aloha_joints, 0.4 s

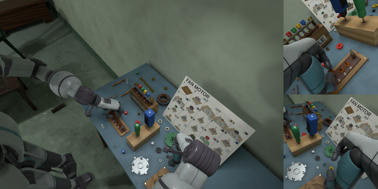R joints 24 53 -4 108 78 -91 -10, 535 -384 228, -30 7 -95, 76 62 -20, 15, tips 24 33 133, 26 83 135, 8 54 93. L joints 30 41 -62 128 8 -74 56, 452 30 50, 3 -5 -100, -96 28 -4, 2, tips 24 -41 133, 27 -72 136, 9 -55 82. Torso joints 562. Base. Camera 286 -554 999, 32 53 -79, 84 -55 -2
[0.530, 0.711, -1.075, 2.238, 0.140, -1.295, 0.979, 0.02, 0.024, -0.041, 0.133, 0.027, -0.072, 0.136, 0.009, -0.055, 0.082, 0.423, 0.922, -0.077, 1.891, 1.362, -1.593, -0.176, 0.13, 0.024, 0.033, 0.133, 0.026, 0.083, 0.135, 0.008, 0.054, 0.093, 0.562, 0.000, 0.000, 0.000]

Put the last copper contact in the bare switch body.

[0.508, 0.734, -1.051, 2.224, 0.182, -1.211, 0.995, 0.00, 0.025, -0.045, 0.132, 0.028, -0.068, 0.134, 0.009, -0.055, 0.082, 0.423, 0.922, -0.077, 1.890, 1.362, -1.593, -0.177, 0.13, 0.024, 0.032, 0.133, 0.026, 0.083, 0.135, 0.009, 0.054, 0.093, 0.562, 0.000, 0.000, 0.000]
